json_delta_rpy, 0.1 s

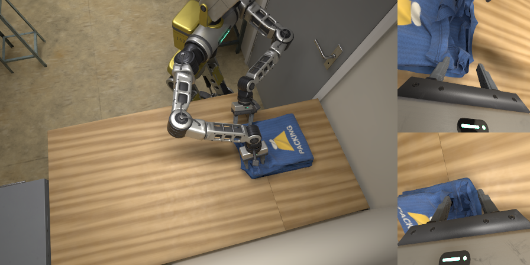R 511 -379 110, 36 -15 -92, -68 -72 -15, 63. L 378 -240 105, 34 -49 -80, -72 -68 10, 64. Base. Camera 430 -784 1223, -18 33 -93, 85 52 3

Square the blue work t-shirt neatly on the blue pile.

{"right": {"position": {"x": -1.8, "y": 0.7, "z": 9.9}, "rotation": {"roll": 0.4, "pitch": 0.0, "yaw": -0.1}}, "left": {"position": {"x": -1.8, "y": 0.9, "z": 9.4}, "rotation": {"roll": -0.5, "pitch": 0.3, "yaw": -0.2}}}
